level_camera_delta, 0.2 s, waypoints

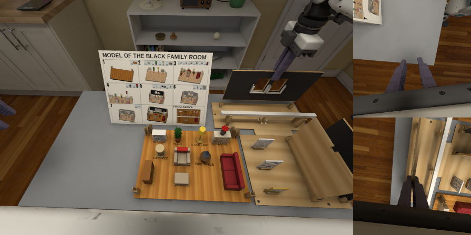R 376 367 462, 0 100 0, -4 0 -100, 6. L -401 277 200, 0 100 0, 20 0 -98, 30. Base. Head 2 54. Camera 563, 0 81 59, 100 0 0

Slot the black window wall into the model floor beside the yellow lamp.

R486473482500500500495 L500500500 B500500500
